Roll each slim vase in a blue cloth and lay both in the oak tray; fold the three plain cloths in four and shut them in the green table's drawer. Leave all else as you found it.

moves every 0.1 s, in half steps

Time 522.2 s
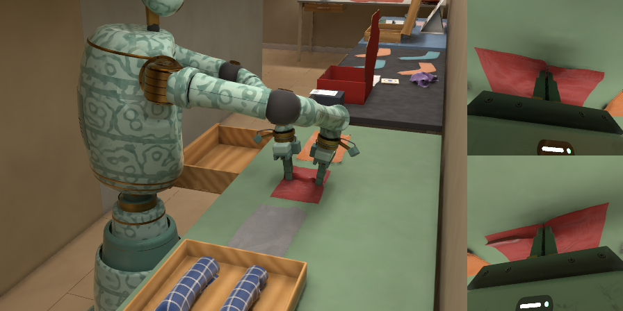C521 R563669624486599506463501407003e527591568 L542671635515599494537500593003e495601696

R499484501 L499482501
R500480500 L497478500
R500478500 L496478501
R499478501 L497480503
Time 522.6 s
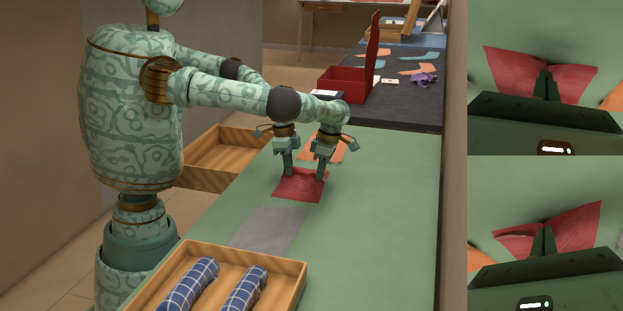C521 R563665624486599506463501407003e527589567 L542667635515599494537500593003e496599698

R497484500 L499484501
R499490499 L497490500501500501500
hold
hold
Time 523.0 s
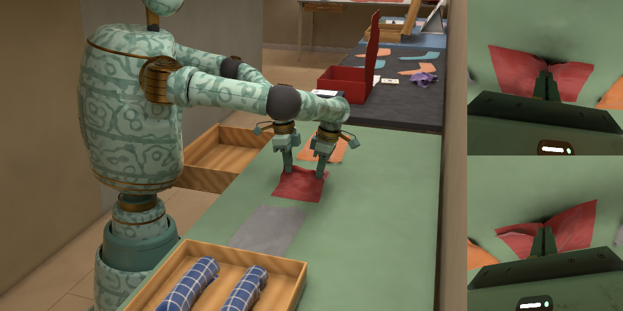C521 R562664624486599506463501407003e527588567 L542665635514599495537500593003e496598698

L500500500
hold
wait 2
R499484501 L497484500
R500468500 L497468500e507474507
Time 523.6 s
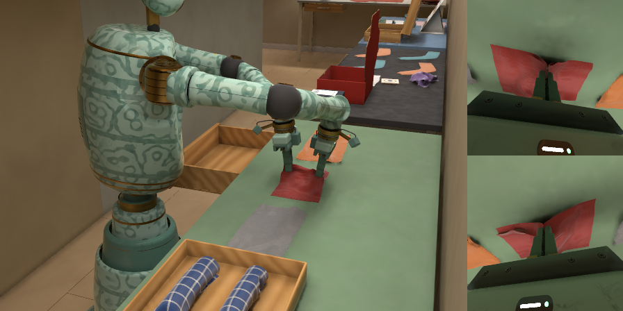C521 R563661624486599506463501407003e527588566 L542663635514599494537500593003e496597698

R500454500 L499454501
R500448500 L499448501
R500442500 L499442501
R500440500 L499440501
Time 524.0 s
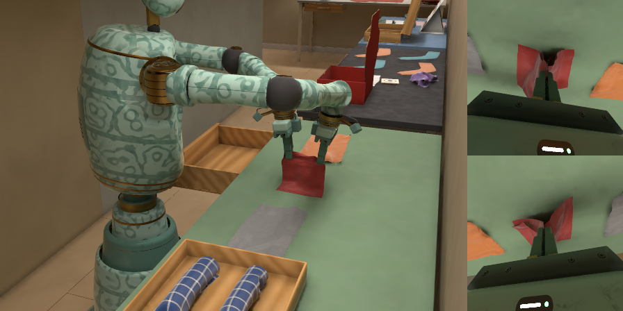C521 R563650624486599506463501407003e527582565 L542651635515599494537500593003e498590700

R499442501e499462499 L500444500
R499444501 L499446501
R497446503499506501500 L496446507500506500500
R494448509500512500500 L494448514500512500500
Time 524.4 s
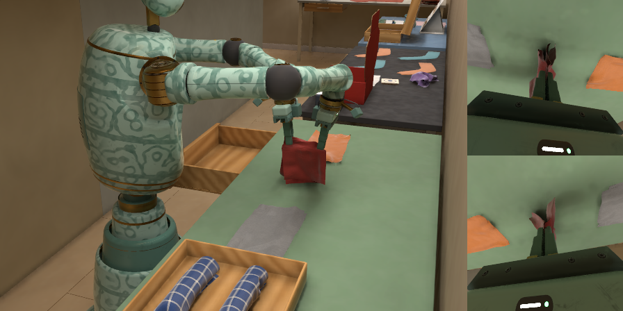C521 R562639624486599506460500408003e526575564 L541640636515599494540500592003e498583701

R492452517500520500500 L493452524500520500500
R487458524500526500500 L489458531501526501500
R483470526499528501500 L487470535501528501500
R480482526500528500500 L487484538500526500500
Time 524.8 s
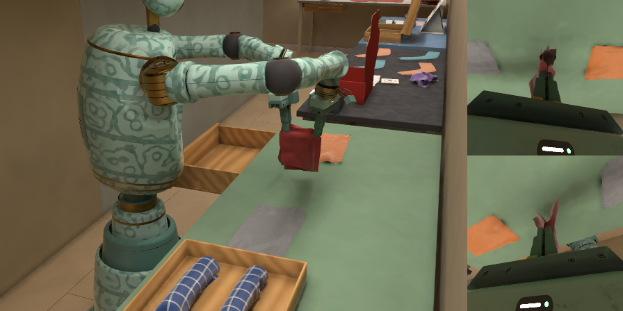C521 R559631629487599508444500417003e526571565 L539632642513599491556500583003e498579709

R476492527500526500500 L485494541500524500500
R472498528501526501500 L483496545501524501500
R468498533501526501500 L479498550501526501500
R463496534500526500500 L479498552500526500500
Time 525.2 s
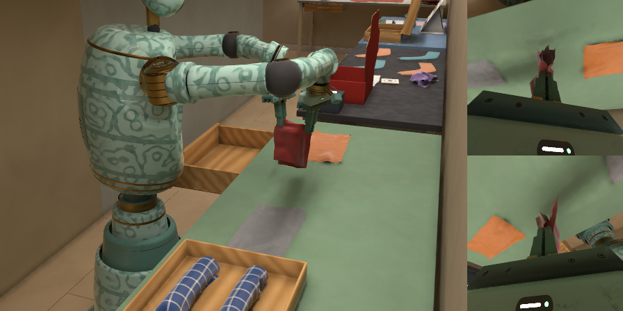C521 R553630635489599511429500430003e526572565 L535632652512599489571500571003e497580721

R462496535500526500500 L479498552500526500500
R462498535500526500500 L479498552501526501500
R460500534500526500500 L479500550501526501500
R460498537501526501500 L480500551500528503500
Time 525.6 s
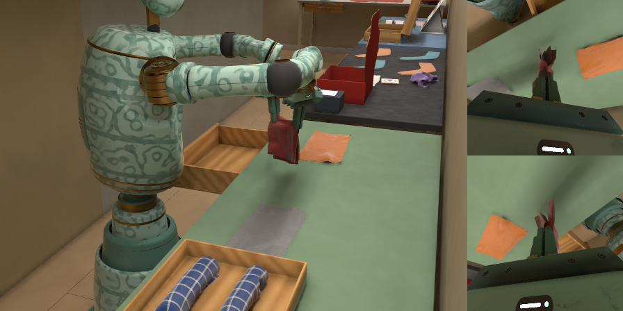C521 R545630643491599513417500445003e527573567 L531631663509599487583500556003e494582732

R459498538501528501500 L480498554500528503500
R456498541500530500500 L480498554500530500500
R456498541500530500500 L479500552500530500500
R458498540500528500500 L480500551500528500500
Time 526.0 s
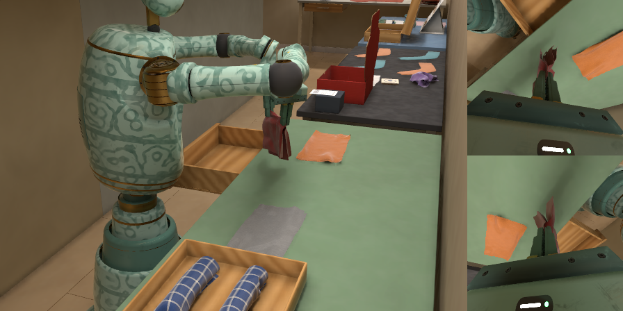C521 R536630652494599514407500464003e528574571 L527631675506599485593500536003e489585743

R465498533501524501500 L485500541501522501500
R473500524501518501500 L489498531501518501500
R484500513500510500500 L494498517
hold
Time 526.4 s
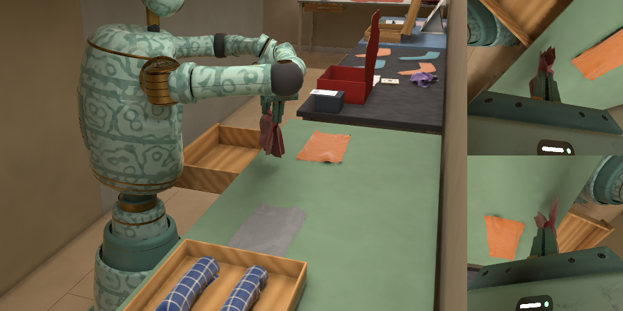C521 R531630656496599515403500474003e529575575 L525631681504599485597500526003e485586749

hold
L499498499
hold
L497500500499502499500
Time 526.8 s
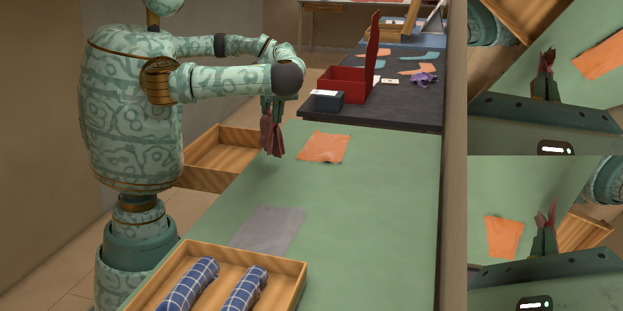C521 R531630656496599515403500474003e529575575 L525631680504599485597500526003e485586749

hold
hold
L500498500
hold
hold
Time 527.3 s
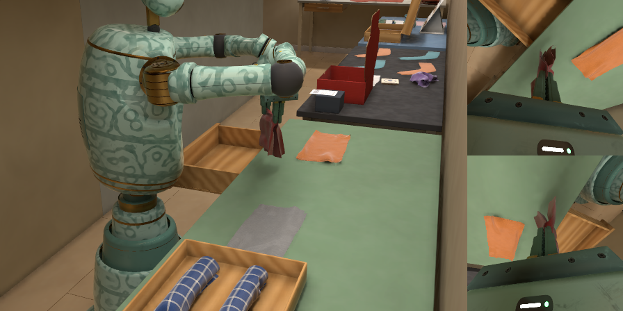C521 R531630656496599515403500474003e529575575 L525631680504599484597500525003e485586749

hold
hold
hold
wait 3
B498502497
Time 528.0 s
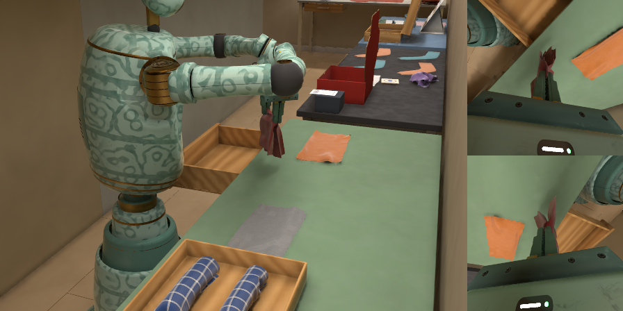C521 R531630656496599515403500474003e529575575 L525631680504599484597500525003e485586749

B492508491
B485515483
B478521475
B472527467
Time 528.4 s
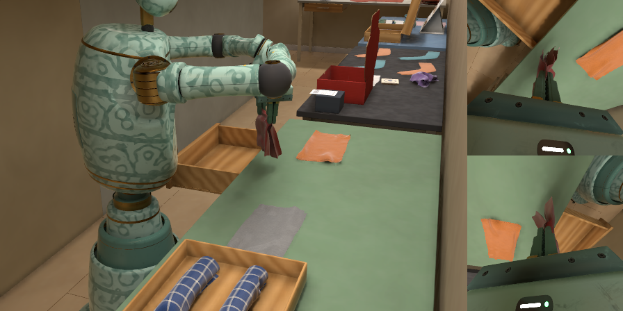C521 R525630655496599515402500479003e519575574 L520631679503599484598500521003e483586750

B468532462
B465536458
B463538456
B462539455
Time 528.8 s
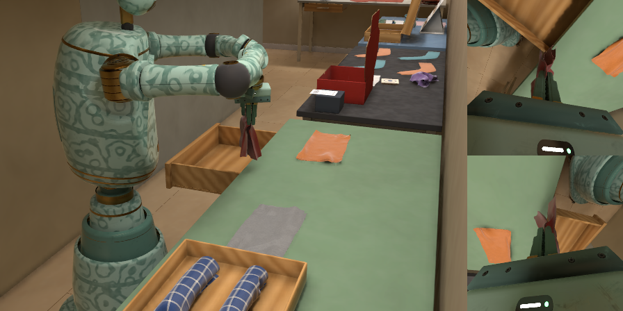C521 R508630652498599515400500491003e492575573 L505631678501599484600500509003e478586752

B463538456
B465536458
B468532462
B473527468
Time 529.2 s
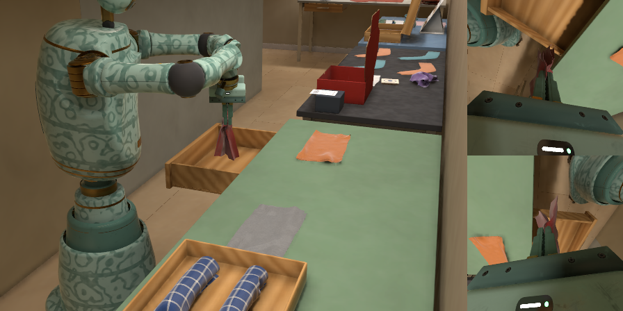C521 R490630652500599515400500503003e464575576 L491631678499599484600500496003e473586755

B479520476
B486514484
B493507492
B498505496
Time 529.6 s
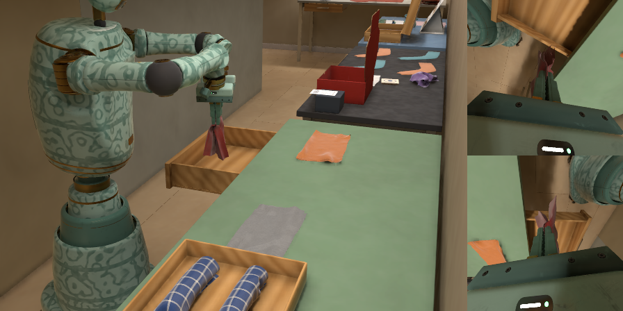C521 R482630653501599515400500509003e453575578 L484631678499599484600500491003e470586756

B500511494
B501523488
B501534482
B501543477
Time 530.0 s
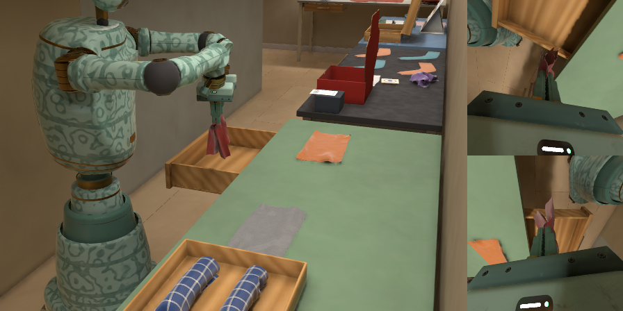C521 R483630658502599516401500512003e450575584 L486631683498599484599500488003e474586762

B501550473
B501556470
B501559469
B501561468
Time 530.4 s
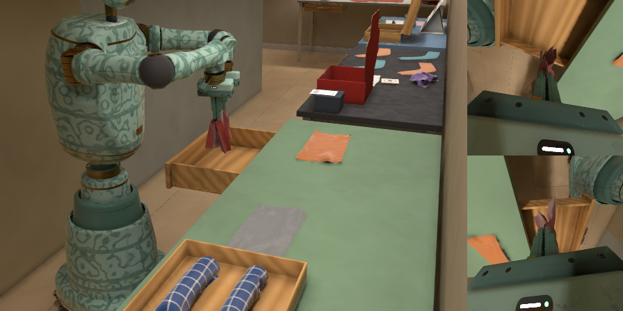C521 R483630671503599515402500520003e445575601 L488631696497599484598500479003e484586776

B501558469
B501555470
B501550473
B501542477
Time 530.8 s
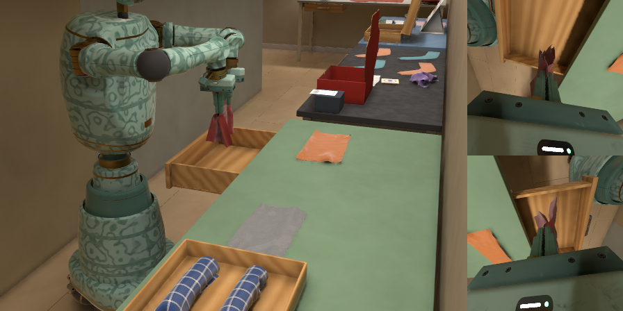C521 R485630685504599515404500529003e440575618 L492631710495599485596500471003e494586789

B501534482
B500523488
B500512494
L497498497501500499500
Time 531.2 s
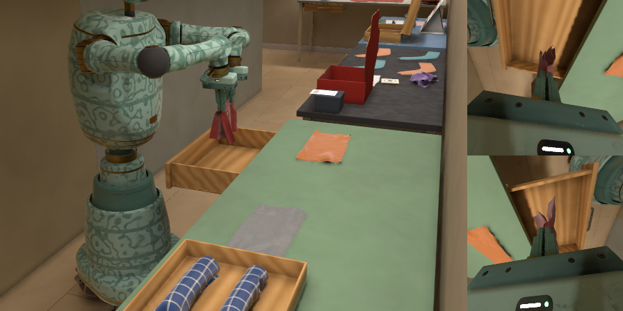C521 R486630692505599514406500533003e439575626 L495631716495599485594500467003e500586794

hold
hold
hold
hold
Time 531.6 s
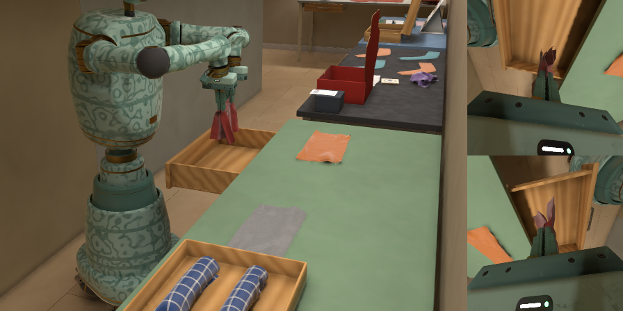C521 R486630691505599515406500533003e439575626 L495631715495599485594500467003e500586794

hold
hold
hold
hold
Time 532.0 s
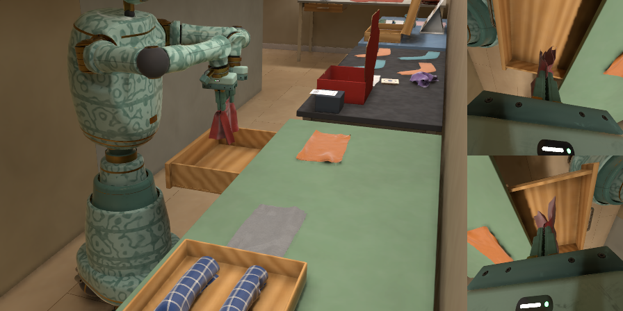C521 R486630691505599515406500533003e439575626 L495631715495599485594500467003e500586794

hold
hold
hold
hold
hold
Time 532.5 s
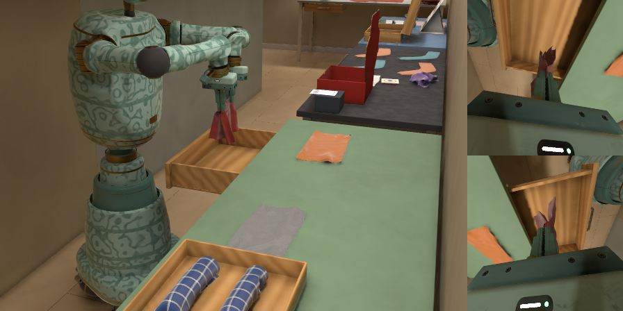C521 R486630691505599515406500533003e439575626 L495631715495599485594500467003e500586794

R483510509 L483510509
R466522514 L468522516
R453528521 L456530521
R446532526 L448532524
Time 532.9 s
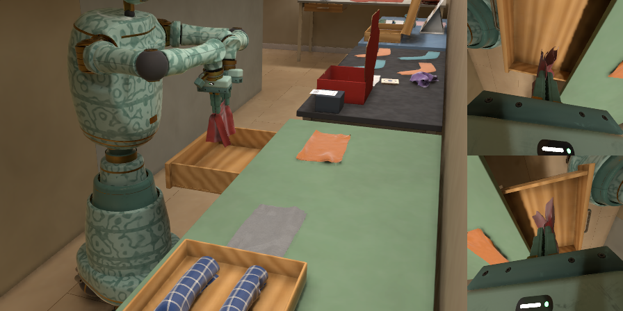C521 R481634694505599514406500533003e438578625 L489635718495599485594499467003e500588797

R441538526500502500500 L442536527500502500500
R439540527 L442540527
R439542527 L442542527500502503500
R443542526501500501500 L446542526
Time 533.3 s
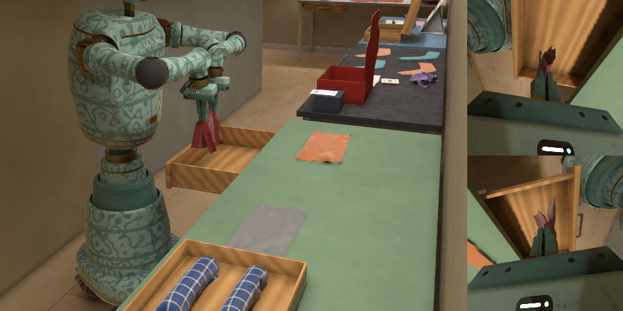C521 R468643699506599514406501534003e438584624 L477644723495599485594500466003e499593800

R451540521 L453540521
R458540517 L458540517
R465540513 L465540513e492538503
R469542511 L469542511
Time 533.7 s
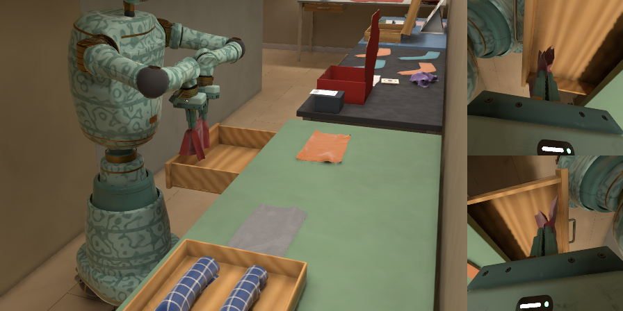C521 R459652703505599515406500534003e438590625 L468653727494599485594500466003e497600801

R470542510 L473542510
R473542510e500524506 L473542510
R476540510e500522506 L475540509
R479538507e499524504 L479536507
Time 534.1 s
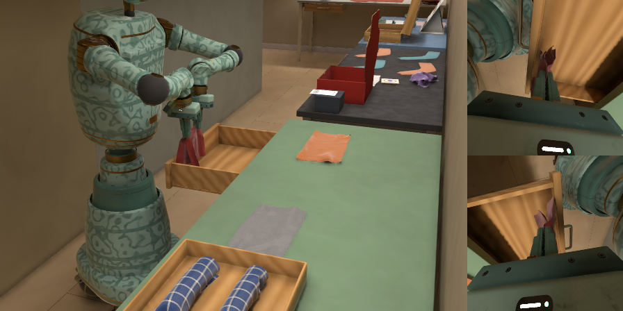C521 R454661705505599515406500534003e438596627 L462662729494599485594500466003e495608802

R482532504 L484530507
R487522504 L489522506
R492512503 L492512503
L496504501
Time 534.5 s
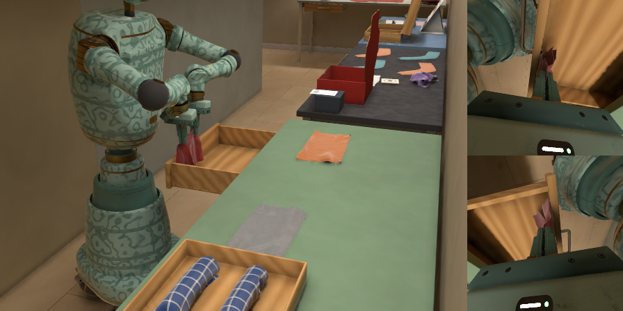C521 R451667706505599514406500534003e438600627 L460668730495599485594500466003e493612802

hold
hold
hold
hold
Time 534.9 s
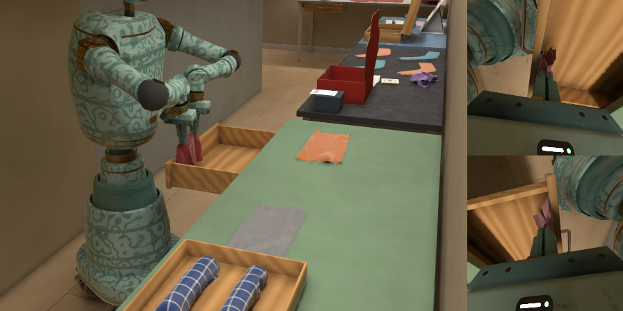C521 R451667706505599514406500534003e438600627 L459668730495599486594500466003e493612802

hold
hold
hold
hold
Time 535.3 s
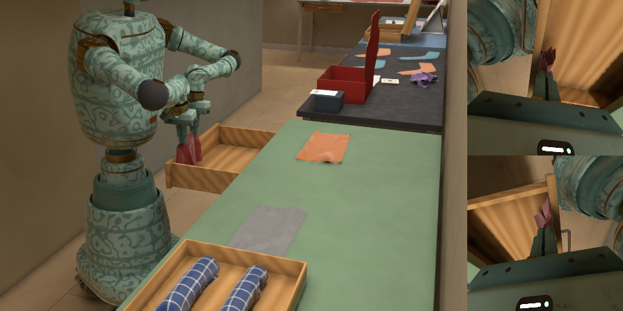C521 R451667706505599514406500534003e438600627 L459668730495599486594500466003e493612802

R503506500501500501500 L504506499
R507514496 L508514497500500503500
R511520494501500504500 L510520496501500504500
R513520493501502504500 L514520494501500504500
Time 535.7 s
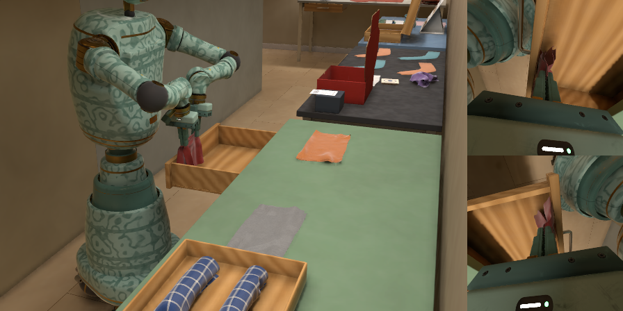C521 R452669705503599515406498534003e437601627 L461670729493599486594502466003e493614803

R514518494501502504500 L516518493501500504500
R518516493501500504500 L518516493501500504500
R521516493501500504500 L520516491501500504500
R523516491501500504500 L523514491501500504500
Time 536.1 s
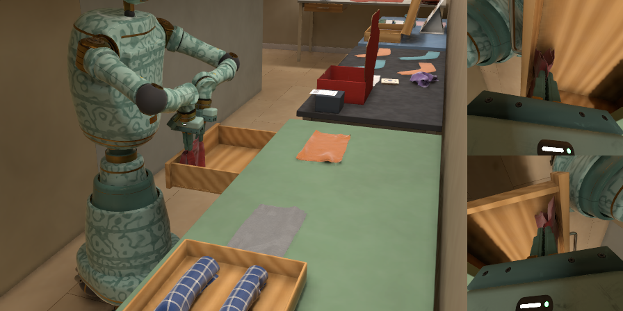C521 R456673704500599517406494534003e436603627 L465674728489599487594506466003e492615803

R524516490501500504500 L524514490501500504500
R525516489501500504500 L527516490501500504500
R525520489501500504500 L527520490501500504500
R527524490501500504500 L527524490501500504500
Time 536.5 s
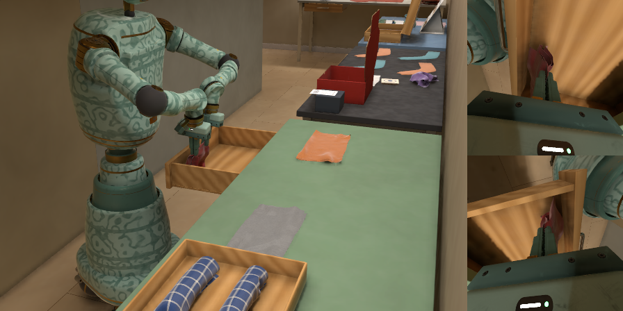C521 R462677701496598518407490534003e436605627 L471678726486598489594510466003e491616802

R527526490501500504500 L527526490501500504500
R527526490501500504500 L525526489501500504500
R527528490501500504500 L525526489501500504500
R527528490 L527526490501500504500
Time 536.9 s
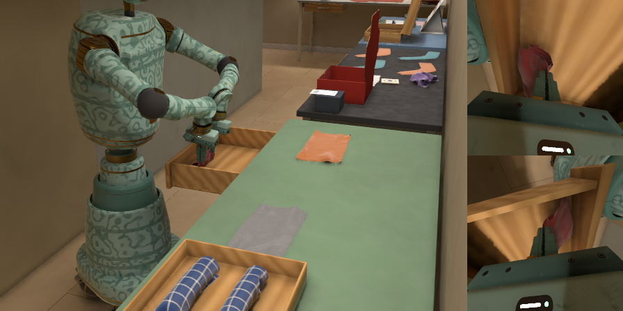C521 R468683699493598519407486534003e437607629 L477684724482598490593514466003e490619799

R527526490501500501500 L527526490
R524524490501500504500 L524524490500500503500
R524522490501500504500 L524524490501500504500
R524522490 L525522491
